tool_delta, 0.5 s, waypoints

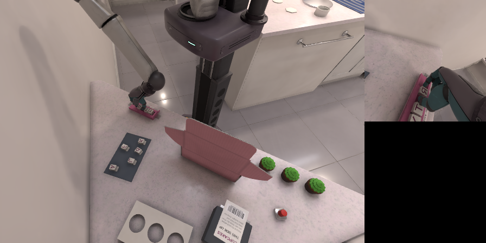R -208 662 545, 0 100 0, -88 0 48, 14, tips 15 26 124, 16 68 126, 6 43 68, -10 42 60, -22 40 53. Base. Camera 693, 1 82 57, 100 -1 0

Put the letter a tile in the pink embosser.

R525494465499499472501t500499500i499500500m500500504r500499505l501499506
